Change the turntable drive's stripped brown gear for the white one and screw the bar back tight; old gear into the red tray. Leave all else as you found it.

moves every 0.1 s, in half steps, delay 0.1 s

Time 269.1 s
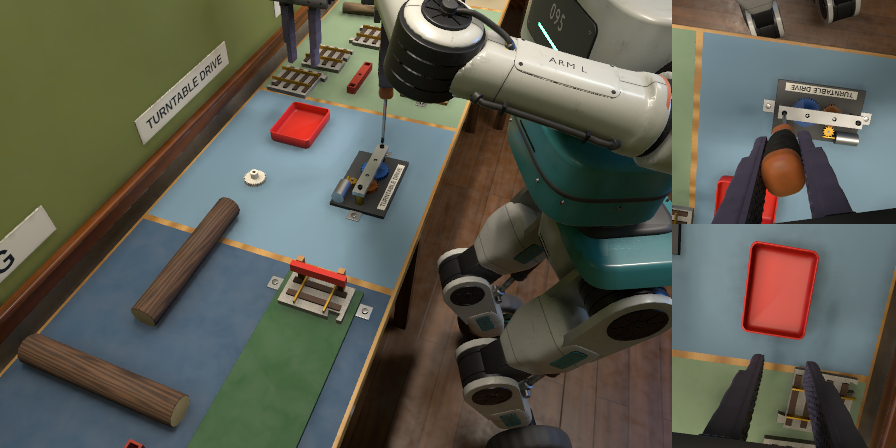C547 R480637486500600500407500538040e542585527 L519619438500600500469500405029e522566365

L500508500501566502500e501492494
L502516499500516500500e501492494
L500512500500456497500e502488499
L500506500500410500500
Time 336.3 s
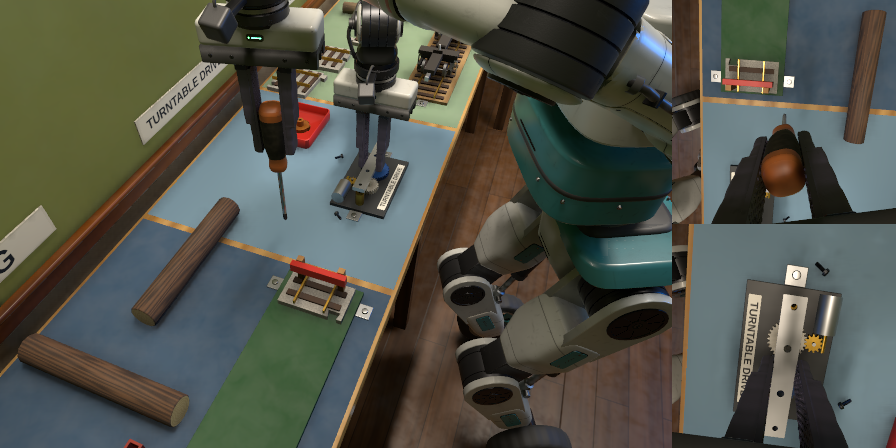C547 R513655424500600500407500537021e522577498 L478605376500600500401500516029e534541326

R500512500
R500510500
R500506500
R500502500
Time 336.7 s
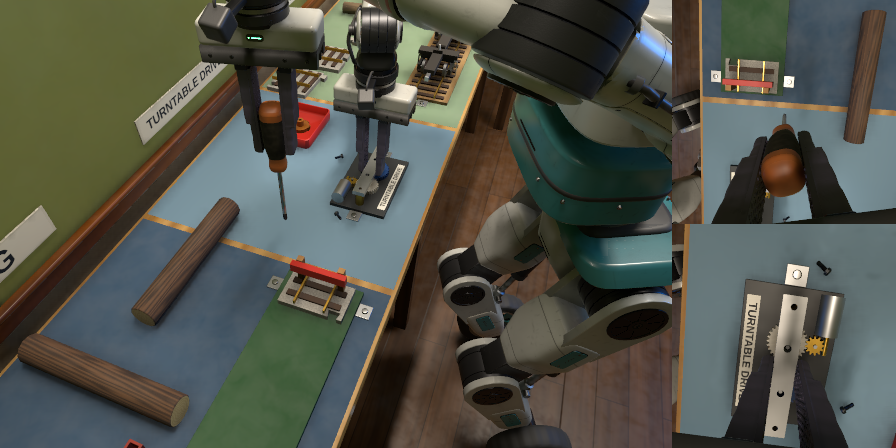C547 R513657424500600500407500537021e521578498 L478605376500600500401500516029e534541326

hold
hold
R500502500500500500515
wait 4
R500500500
R500482500
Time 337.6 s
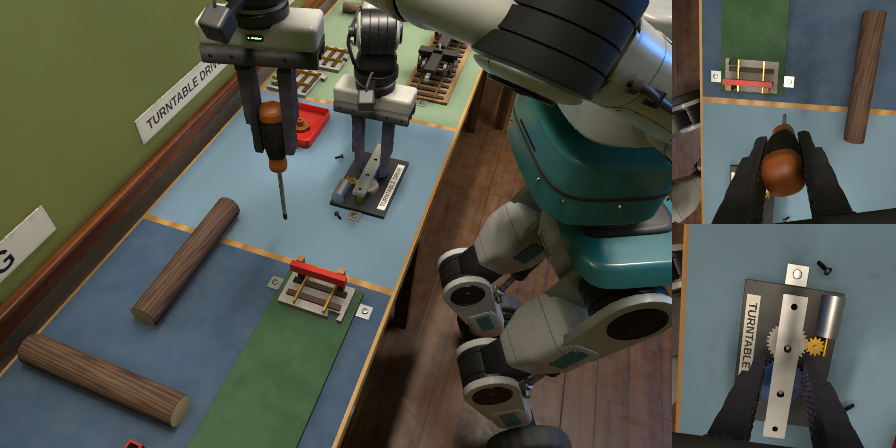C547 R513657424500600500407500537036e521579498 L478605376500600500401500516029e534541326

R500454500
R496444505500484503486
R490454513500456510500e510472520
R483474521501436514500e513480528
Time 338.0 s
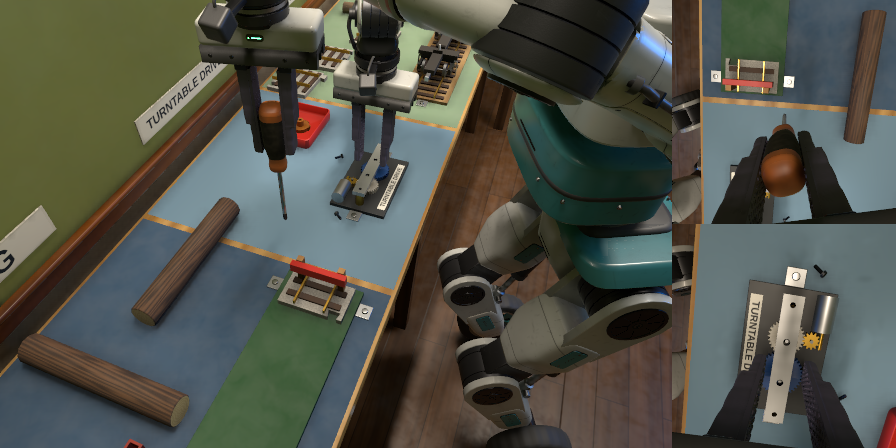C547 R512648425498600500404498528036e523573500 L478605376500600500401500516029e534541326

R480492523502426516500e515492529
R479502526503422518500e518496534
R479504526507422520500
R480504523510422520500
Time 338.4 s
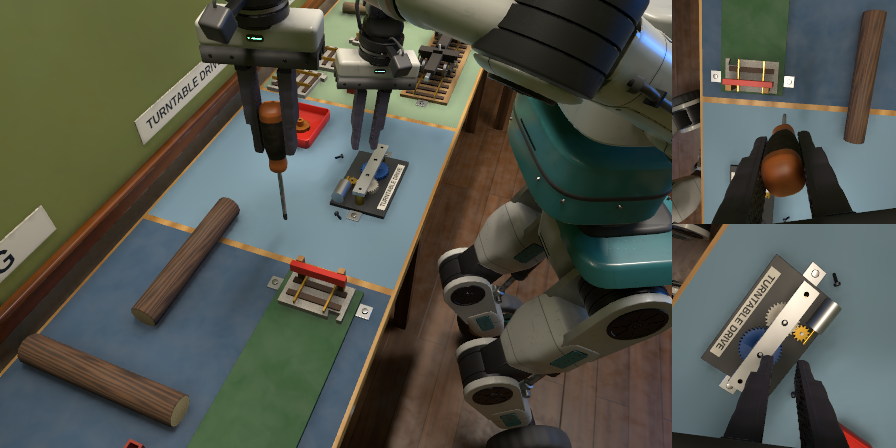C547 R508646430486599497405485473022e527572507 L478605376500600500401500516029e534541326

R480504523513422520500
R481504525514422522500
R479504526516424521500
R478504524519426521500e522492529
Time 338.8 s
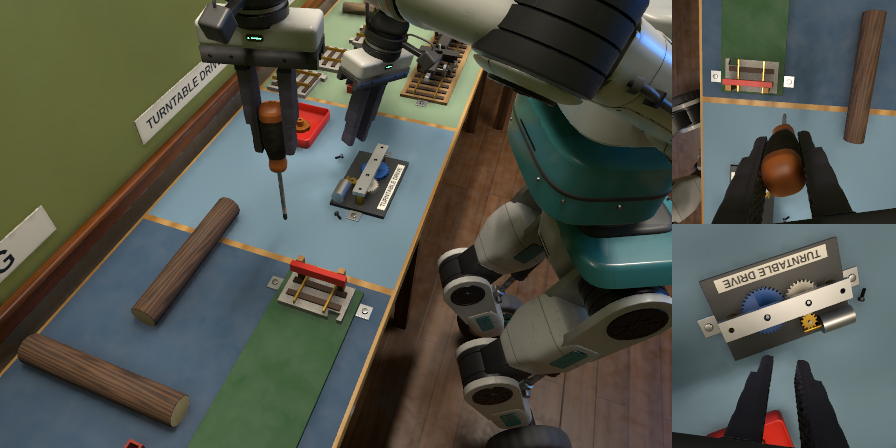C547 R504647435472596494440478423022e531573514 L478605376500600500401500516029e534541326

R480504523523426523500
R483502523525426523500
R481502525527428522500
R481516522523440527500
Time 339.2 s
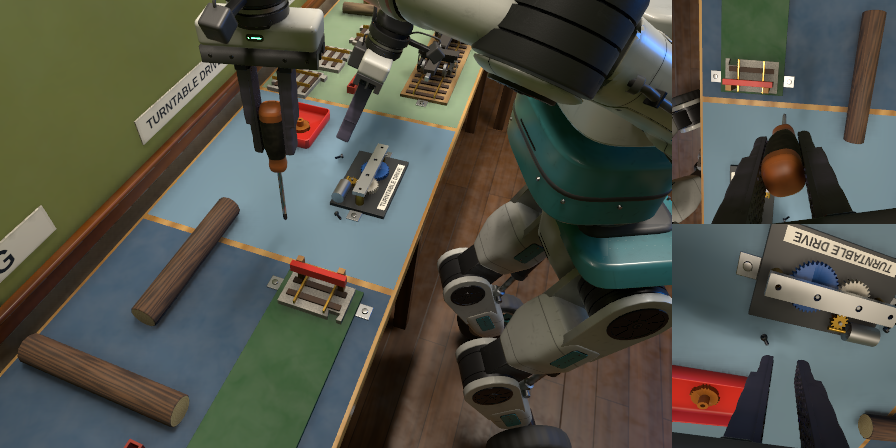C547 R499648441460591492493488401022e536571520 L478605376500600500401500516029e534541326

R488538517515460536500
R496548508505480539500
R498546501497492535500
R500532497494498525500
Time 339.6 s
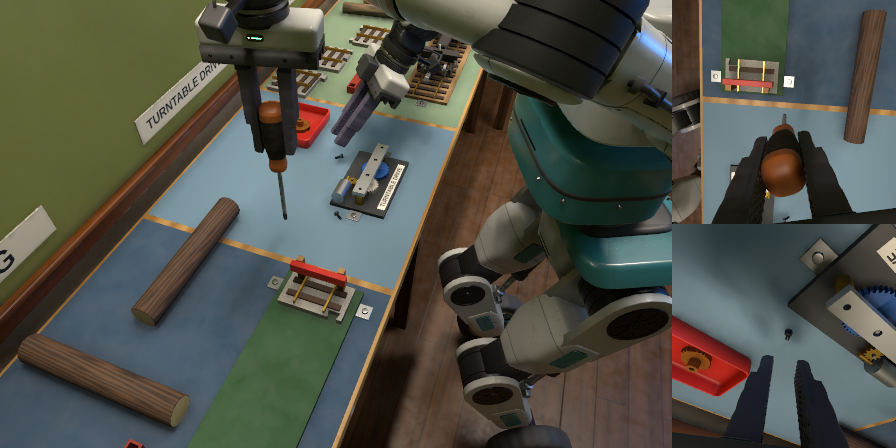C547 R497656444441580488521500402022e538581524 L478605376500600500401500516029e534541326

R502514499
hold
hold
R497508500500500507500
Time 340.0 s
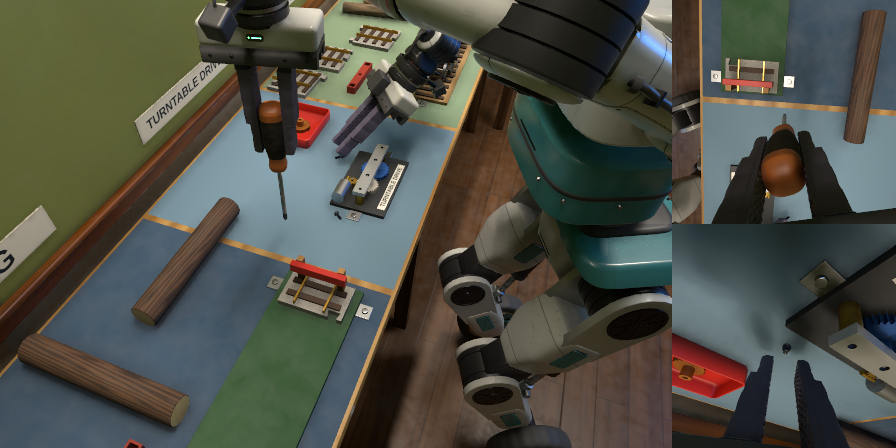C547 R498659444435575486521500402022e539584524 L478605376500600500401500516029e534541326

R497516500498500514500
R500518500497500512500
R500514500497500510500
R500508500498500507500
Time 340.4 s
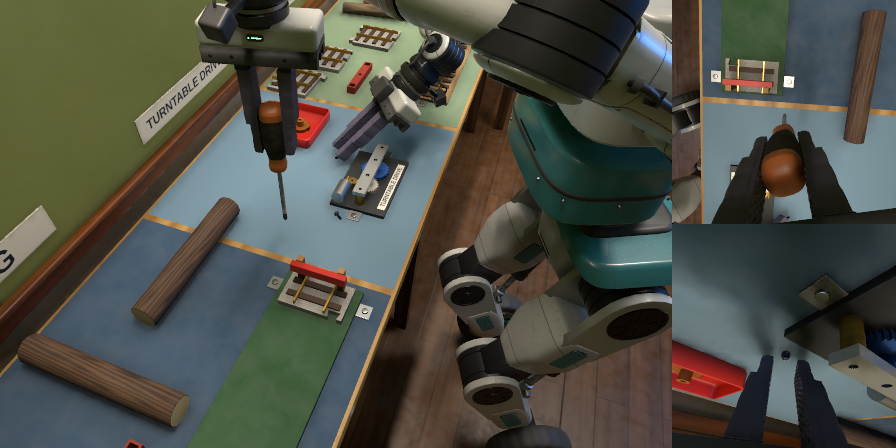C547 R497662443429569485521500402022e539590524 L478605376500600500401500516029e534541326

hold
hold
R500500500500500500484
hold
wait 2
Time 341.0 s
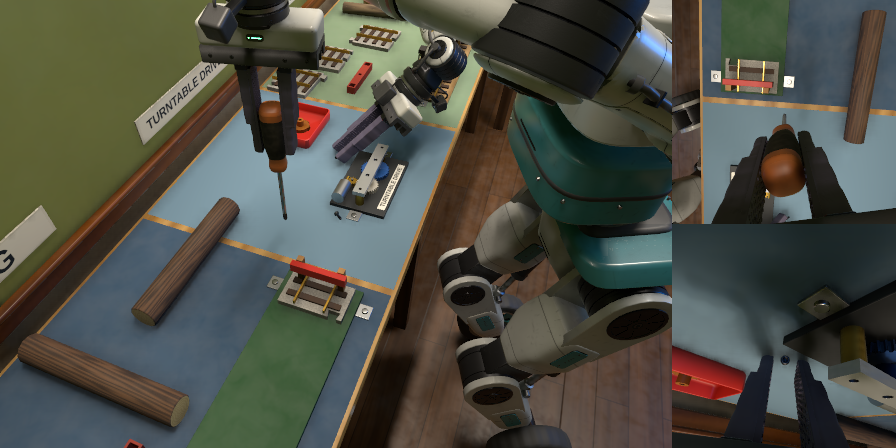C547 R497663443428567484521500402022e539591524 L478605376500600500401500516029e534541326

hold
hold
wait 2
R500492500501500494500
R498482501503500488500
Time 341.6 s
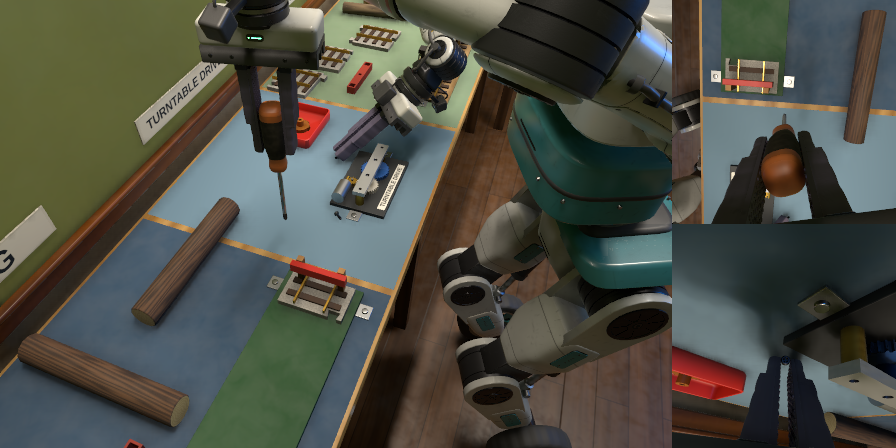C547 R497663443428568485521500402008e539590524 L478605376500600500401500516029e534541326

R498474501506500478500
R500470500507500470500e490432493 Le500500500
R500464500509500463500e489424486
R500460500510500460500
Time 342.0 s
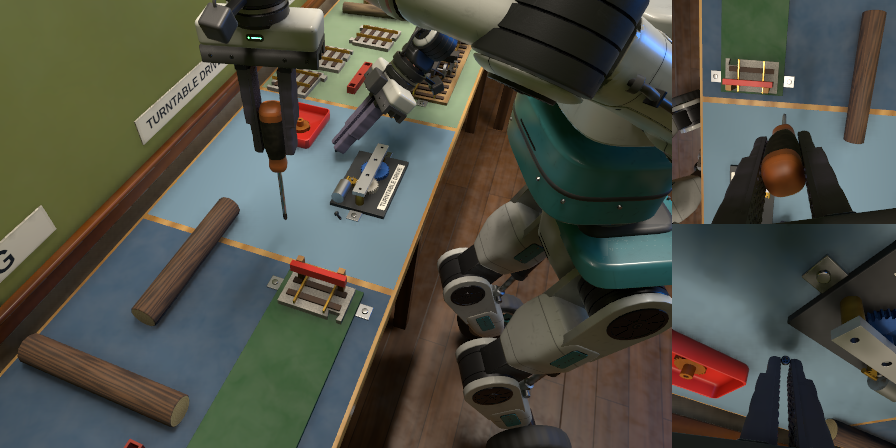C547 R497657444441580488521500402008e538576523 L478605376500600500401500516029e534541326

R502464499508500464500
R502472499505500471500
R503486500504500482500
R502496499
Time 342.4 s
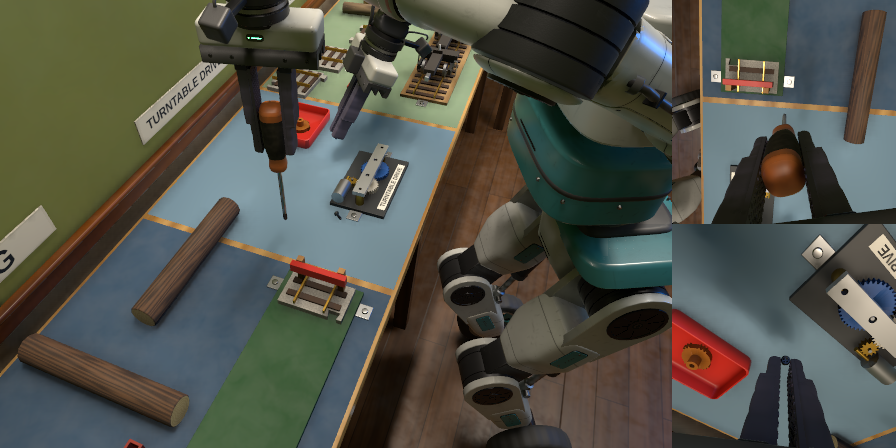C547 R496650443462592492521500402008e537568520 L478605376500600500401500516029e534541326

hold
R501500502
R503498500499502498500
R507488500497506490500
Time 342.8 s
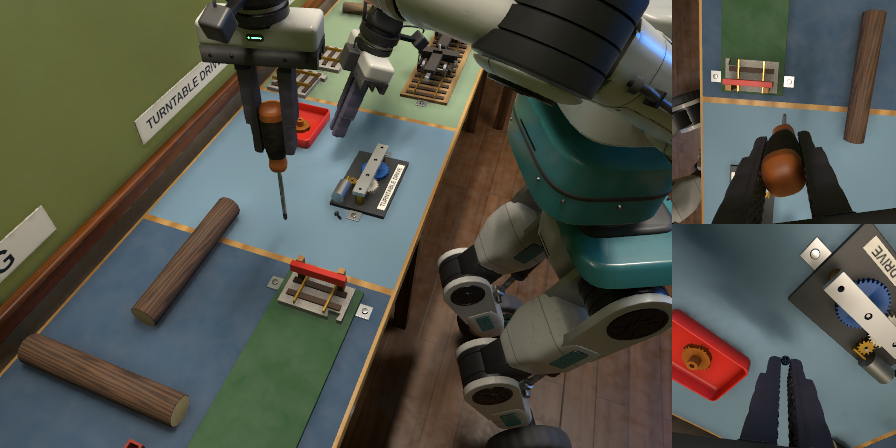C547 R497649443464593492521500402008e536568520 L478605376500600500401500516029e534541326

R514480499493512478500
R525486496490518467500
R532498493488524458500
R536504491490526454500
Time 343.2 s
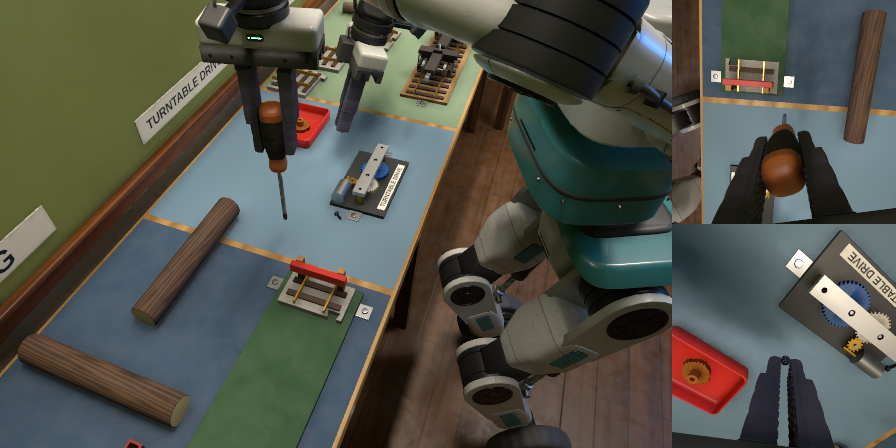C547 R501647443481598490510491401008e537567520 L478605376500600500401500516029e534541326

R534504492492526453500
R535502493494526452500e486508485
R535500493496526452500
R535498493499524453500
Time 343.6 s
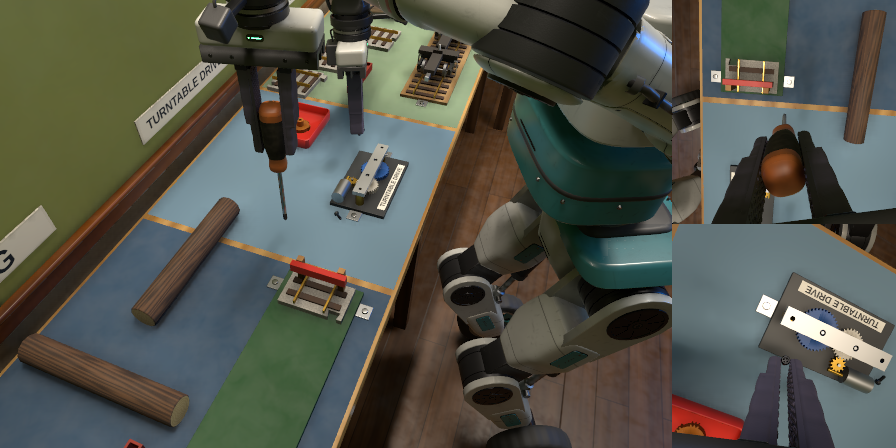C547 R509647441514598484485486402008e533570517 L478605376500600500401500516029e534541326

R534500492502524453500
R531508494504522456500
R526516495507518462500
R516524498505510476500e487516482
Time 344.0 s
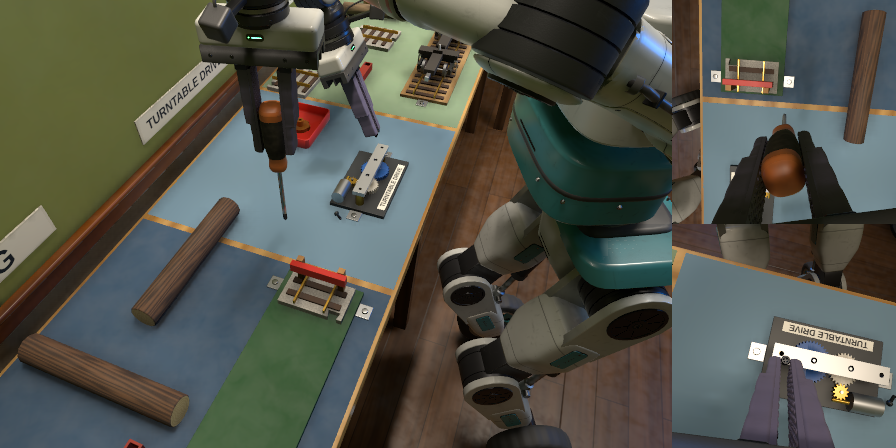C547 R516648439543588481465497406008e529575512 L478605376500600500401500516029e534541326

R507528500
R502518499
hold
hold
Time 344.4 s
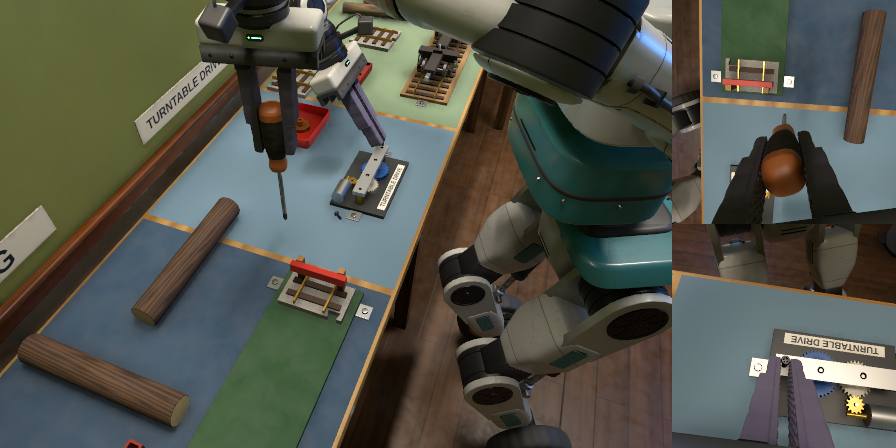C547 R517652439548585481463500407008e528577511 L478605376500600500401500516029e534541326

R500500500
R498504501
R500508500
R500510500
R500508500
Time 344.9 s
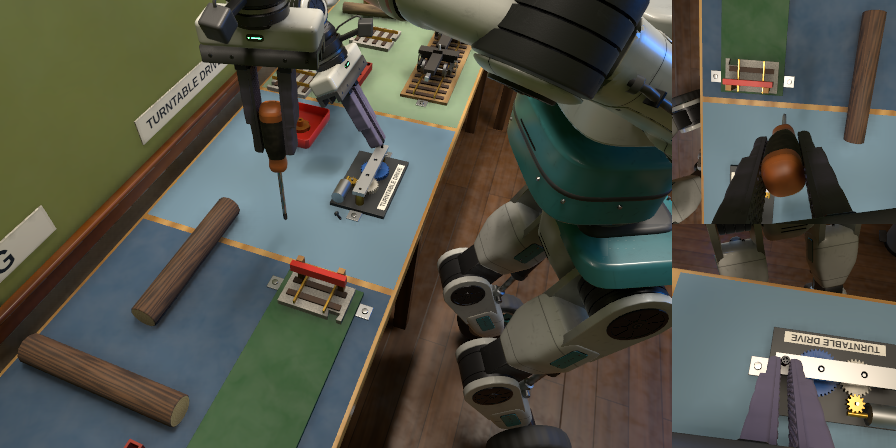C547 R517654439548585481463500407008e528577511 L478605376500600500401500516029e534541326

R500506500
hold
hold
R500500500500500500514
hold
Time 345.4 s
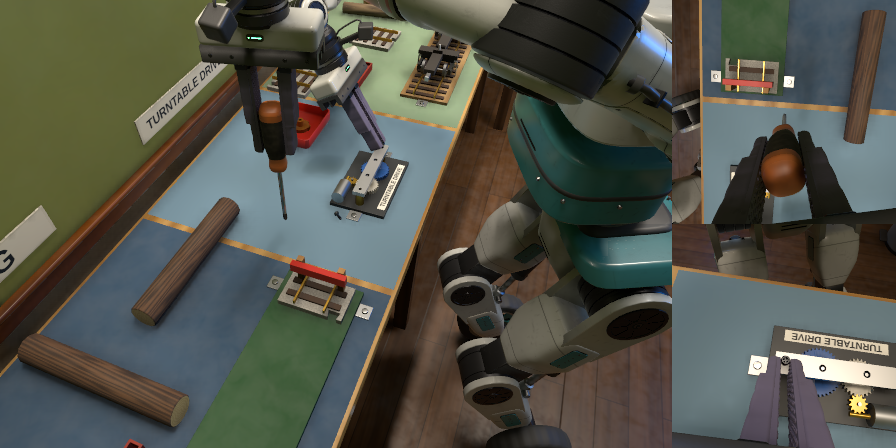C547 R517655439548585481463500407008e528578510 L478605376500600500401500516029e534541326

hold
hold
R500498500
R500484500
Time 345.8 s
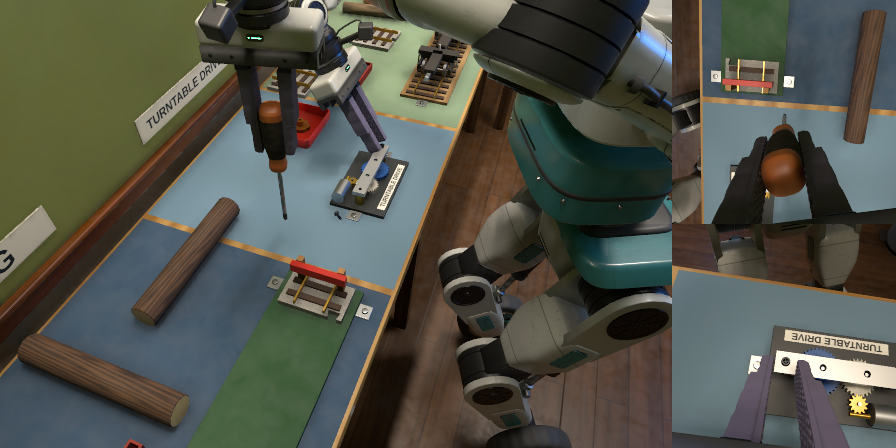C547 R517654439548585481463500407022e528578510 L478605376500600500401500516029e534541326

R499468498503504500504
R491462484514522502500
R484468469527544502500e490462477
R478482459535558503500e485458464
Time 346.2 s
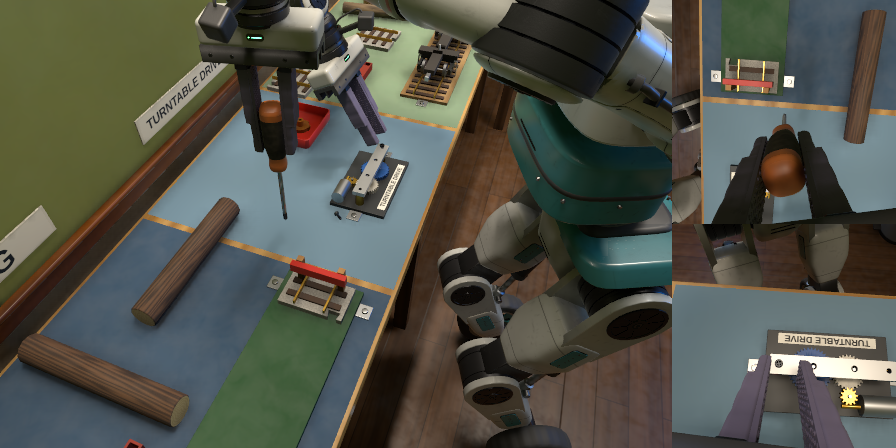C547 R515647436544588482447509415026e527572508 L478605376500600500401500516029e534541326

R475496454538566507500e482458453
R474502452536572508500e483458448
R474502452533574507500
R474502452530574510500
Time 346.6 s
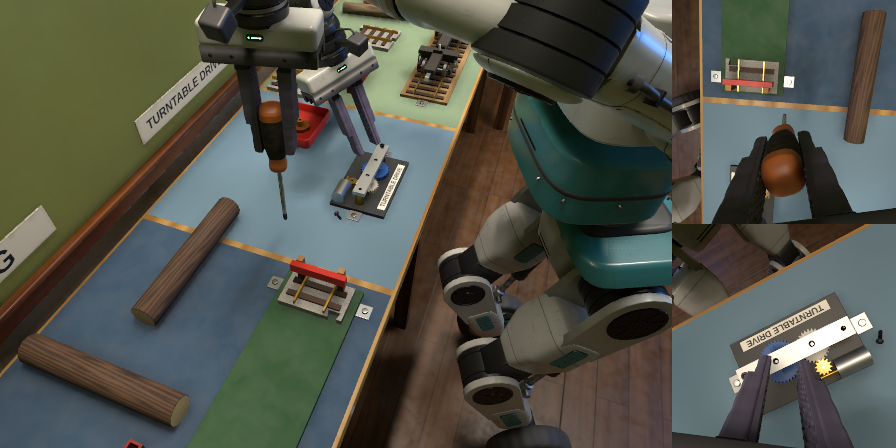C547 R509647426532594487412524458026e523564497 L478605376500600500401500516029e534541326

R474500452528574511500e491460442
R475500454526576511500e494458436
R474500452524578512500e498462438
R474502452521578514500e500464434
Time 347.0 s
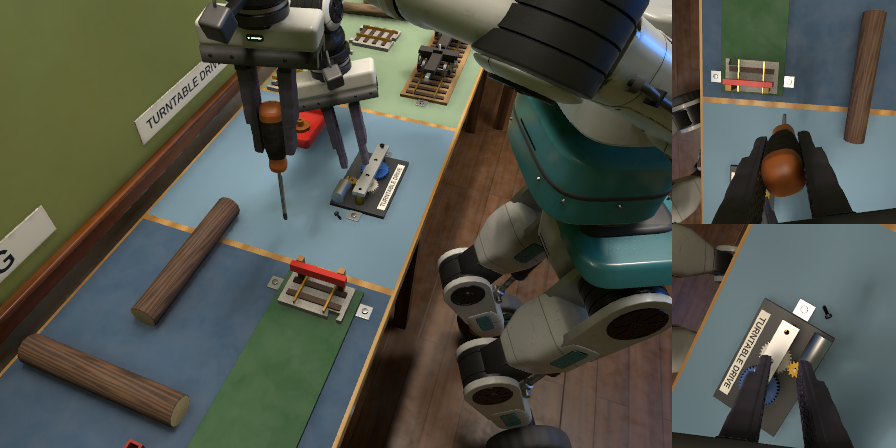C547 R504647415518598493403519517026e522555484 L478605376500600500401500516029e534541326

R474500452517578515500e505462431
R475502454515578516500
R476508455512574516500
R482530466507556512500
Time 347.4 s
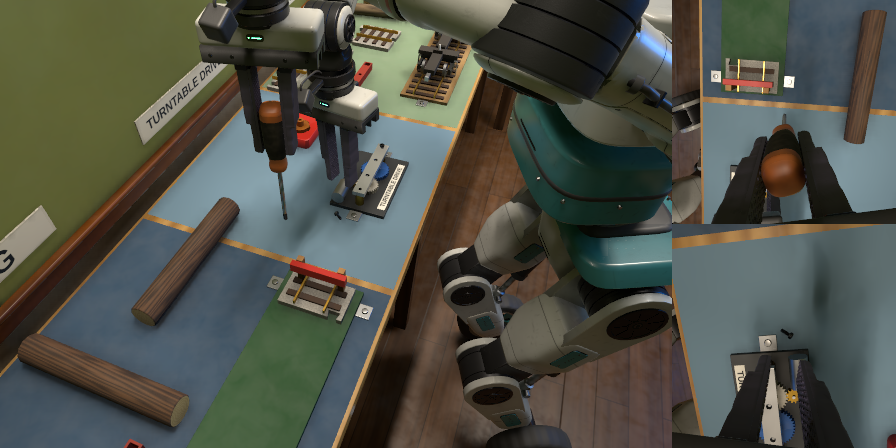C547 R498648405504600499427504569026e523549468 L478605376500600500401500516029e534541326

R487546480503534508500
R494536492501516504500
hold
hold
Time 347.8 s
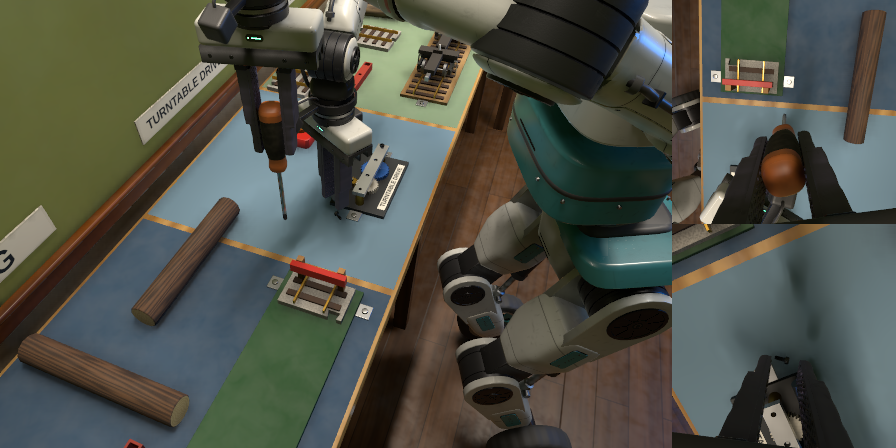C547 R496655402500600500439500580026e522551463 L478605376500600500401500516029e534541326

hold
R499522498500506500500
R498542497500512500500
R498542497e489530496
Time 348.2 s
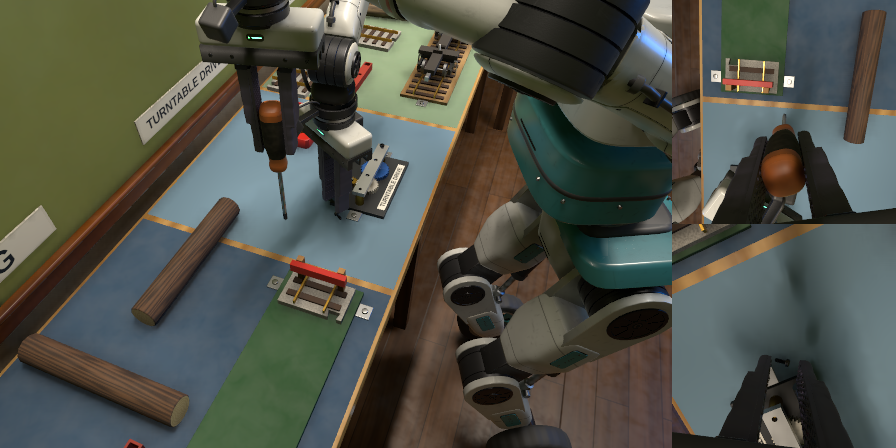C547 R496659402500600500443500582026e521554462 L478605376500600500401500516029e534541326

R499530498e490528500
R500522500
R500518500
R500510500
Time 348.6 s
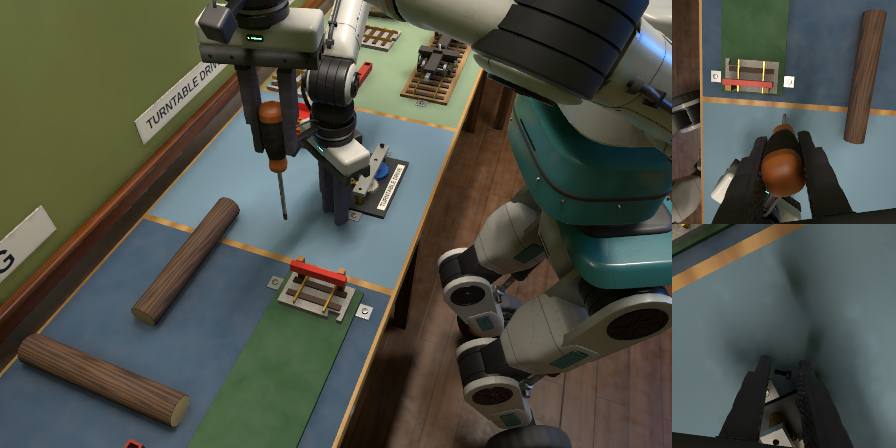C547 R496665402500600500444500583026e520558461 L478605376500600500401500516029e534541326

hold
hold
R500500500500500500485
hold
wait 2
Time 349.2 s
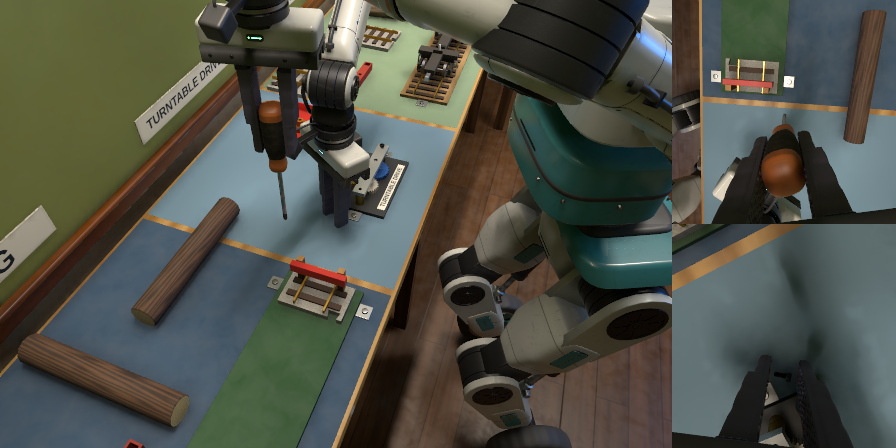C547 R496665402500600500444500583019e519558461 L478605376500600500401500516029e534541326

hold
hold
R500500500500500500494
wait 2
R500494500
R500488500
R500484500
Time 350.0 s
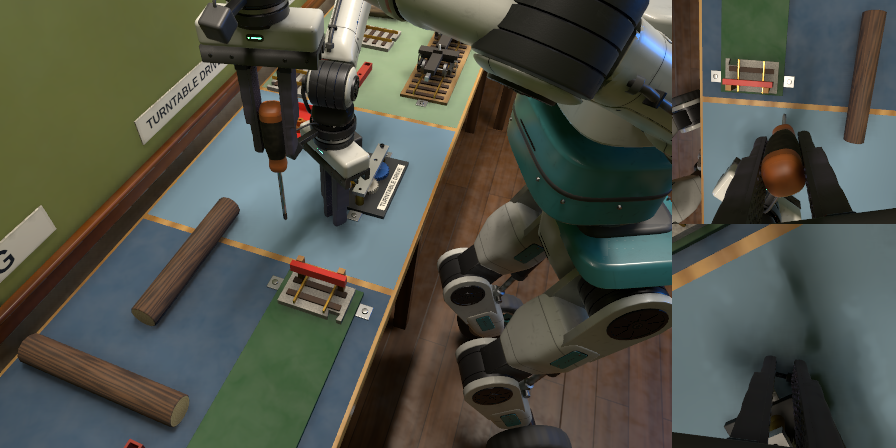C547 R496665402500600500444500583017e520558462 L478605376500600500401500516029e534541326

R502484499
R502488499
R500496500500502500500
hold
